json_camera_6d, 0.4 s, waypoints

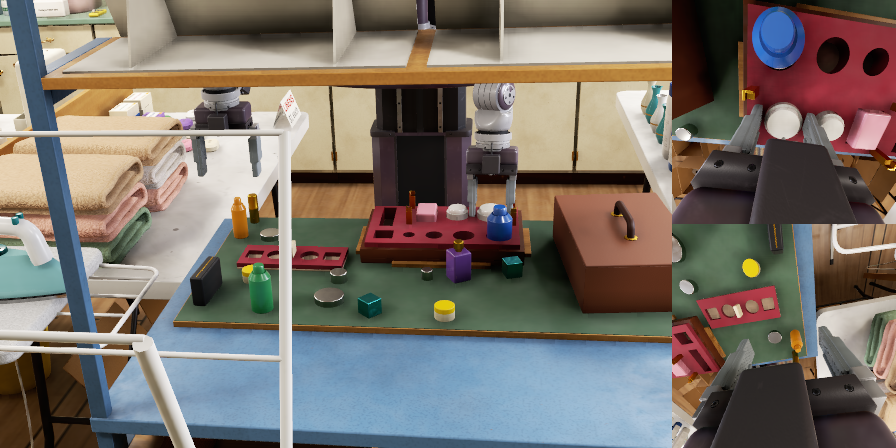R -198 -103 1641, 6 91 41, -98 -1 17, 94. L 300 -27 1708, 2 97 24, -97 -4 22, 60. Base. Camera 750, -6 -91 -40
{"right": {"position": [-0.198, -0.103, 1.641], "rotation": [-0.163, 0.409, -0.898, -0.985, -0.014, 0.172], "gripper": 0.094}, "left": {"position": [0.300, -0.027, 1.708], "rotation": [-0.225, 0.237, -0.945, -0.974, -0.038, 0.222], "gripper": 0.060}, "base": [0.000, 0.000, 0.000]}

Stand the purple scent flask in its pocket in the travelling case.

{"right": {"position": [-0.199, -0.103, 1.641], "rotation": [-0.163, 0.408, -0.898, -0.985, -0.014, 0.172], "gripper": 0.094}, "left": {"position": [0.298, -0.038, 1.703], "rotation": [-0.217, 0.237, -0.947, -0.976, -0.036, 0.214], "gripper": 0.059}, "base": [0.000, 0.000, 0.000]}
